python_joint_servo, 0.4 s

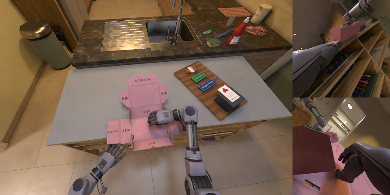R joints 17 -2 93 68 -101 -78, 471 -47 864, 3 51 -86, -13 86 50, 30, tips 16 27 121, 23 72 125, 5 72 125, -13 72 122, -33 73 109. L joints -35 17 115 100 -29 -92, 319 161 759, 53 -40 -75, -60 45 -66, 29, tips 56 -104 74, 30 -143 97, 5 -152 103, -20 -145 97, -44 -122 86. Torso joints 451. Base. Head 0 58. Camera 230 0 1550, 53 0 -85, 0 -100 0
right.servo_j([0.303, -0.032, 1.630, 1.181, -1.763, -1.359])
right.gripper.move(0.030)
right.move_thumb(0.016, 0.027, 0.121)
right.move_index(0.023, 0.072, 0.125)
right.move_middle(0.005, 0.072, 0.125)
right.move_ring(-0.013, 0.072, 0.122)
right.move_little(-0.033, 0.073, 0.109)
left.servo_j([-0.610, 0.288, 2.001, 1.744, -0.508, -1.605])
left.gripper.move(0.029)
left.move_thumb(0.056, -0.104, 0.074)
left.move_index(0.030, -0.143, 0.097)
left.move_middle(0.005, -0.152, 0.103)
left.move_ring(-0.020, -0.145, 0.097)
left.move_little(-0.044, -0.122, 0.086)
torso.move(0.451)
base.move(0.000, 0.000, 0.000)
head.move(0.000, 1.013)

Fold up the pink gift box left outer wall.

right.servo_j([0.297, -0.027, 1.619, 1.184, -1.758, -1.369])
right.gripper.move(0.053)
right.move_thumb(0.015, 0.005, 0.123)
right.move_index(0.023, 0.071, 0.125)
left.servo_j([-0.574, 0.333, 2.238, 1.207, -0.782, -0.941])
left.move_index(0.030, -0.142, 0.098)
left.move_little(-0.044, -0.122, 0.085)
